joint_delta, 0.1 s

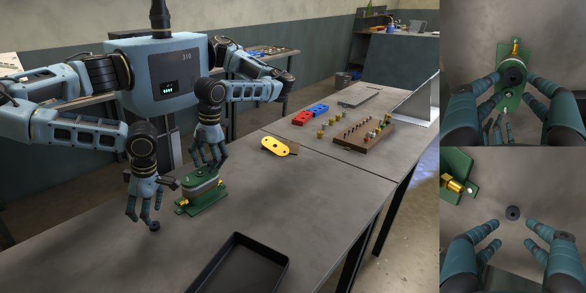R joints 102 76 -123 134 -100 79 -66, 315 -279 62, -10 -7 -99, 56 -83 0, 39, tips 18 -28 131, 19 27 131, -19 26 131, -19 -27 131. L joints 72 10 -82 110 -107 95 106, 327 -68 119, 2 -11 -99, 99 15 0, 36, tips 19 26 131, 19 -26 131, -19 -24 131, -19 24 131. Torso joints 734. Base. Camera 834 -503 554, -63 60 -49, 70 72 -2

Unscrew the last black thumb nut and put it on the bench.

R500500500500500500500499t500500500i500500500m500500500r500500500 L522504485497551480149499t500500500i500500500m500499500r500502500 B500500500
